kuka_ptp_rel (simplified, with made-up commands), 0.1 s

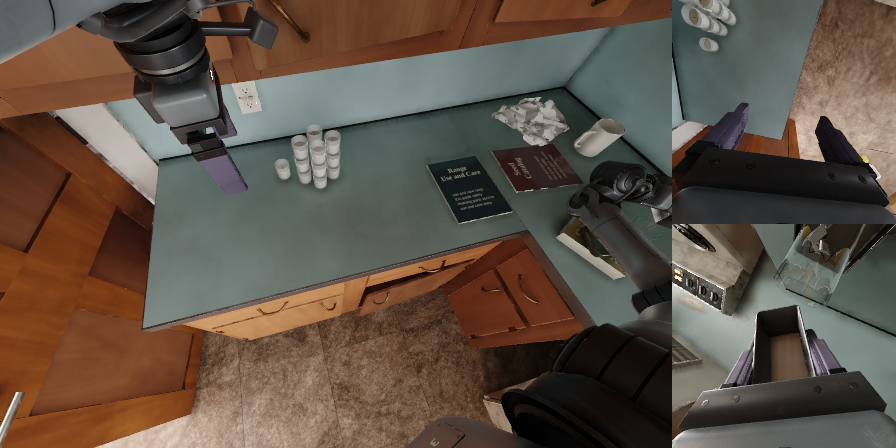R joints -37 59 32 65 68 -91 1, 29 -924 204, -69 -65 -32, 68 -41 -61, 59. L joints 144 -11 -128 65 -67 68 -122, 504 -51 473, 2 -4 -100, -96 27 -3, 94. Torso joints 764. Base. Camera 215 -36 730, 41 -27 -87, -55 -84 0

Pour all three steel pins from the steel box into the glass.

R: PTP_REL {A1 -0.69, A2 1.04, A3 -2.87, A4 -0.68, A5 1.44, A6 -0.75, A7 2.25}
R: GRIP(49.2)
